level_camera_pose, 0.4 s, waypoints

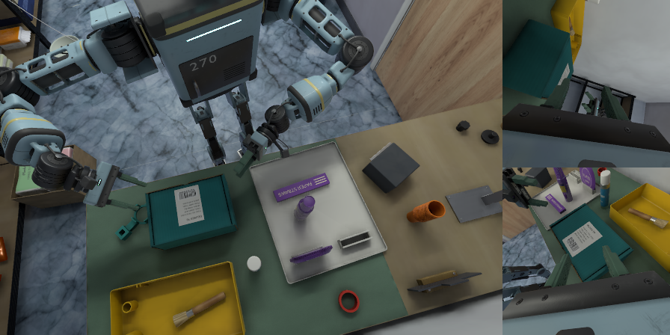R -349 711 201, 75 65 -13, -18 0 -98, 59. L -60 741 284, -58 12 -80, 0 -99 -14, 60. Base. Camera 940, -3 93 37, 100 3 0
R413678300575565487482500402059 L485685321442512420500401486060 B500500500

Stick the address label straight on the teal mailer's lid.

done
